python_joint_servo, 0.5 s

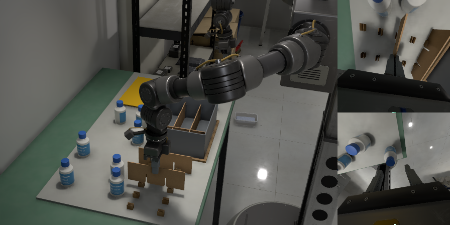R joints 100 39 -116 126 -70 7 -5, 374 -261 986, -21 0 -98, -1 -100 0, 59. L joints 98 62 -123 93 -64 2 -58, 474 509 933, 0 0 -100, 2 -100 0, 2. Torso joints 824. Base. Camera 140 1561 1824, 23 -82 -52, -96 -28 2
right.servo_j([1.749, 0.676, -2.026, 2.204, -1.228, 0.124, -0.080])
right.gripper.move(0.059)
left.servo_j([1.709, 1.076, -2.147, 1.617, -1.110, 0.043, -1.018])
left.gripper.move(0.002)
torso.move(0.824)
base.move(0.000, 0.000, 0.000)

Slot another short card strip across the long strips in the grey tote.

right.servo_j([1.745, 0.676, -2.028, 2.200, -1.227, 0.121, -0.085])
left.servo_j([1.909, 1.055, -2.073, 1.816, -1.331, 0.109, -0.817])
left.gripper.move(0.000)
torso.move(0.826)
